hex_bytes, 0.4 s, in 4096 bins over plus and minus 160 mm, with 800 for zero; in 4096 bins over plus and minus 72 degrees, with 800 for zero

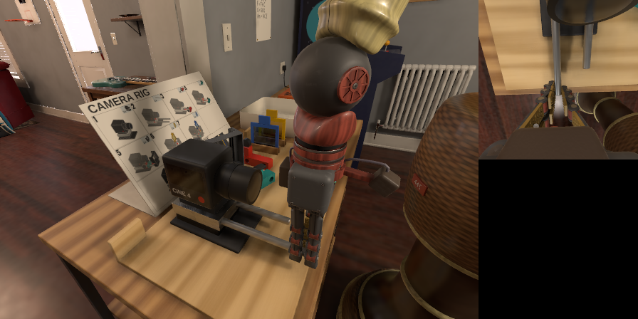R 94 332 262, 0 100 0, 48 0 88, 13. Camera 394, -3 50 87, 100 6 0

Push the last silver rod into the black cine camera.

81F7F57FD800800800F3B
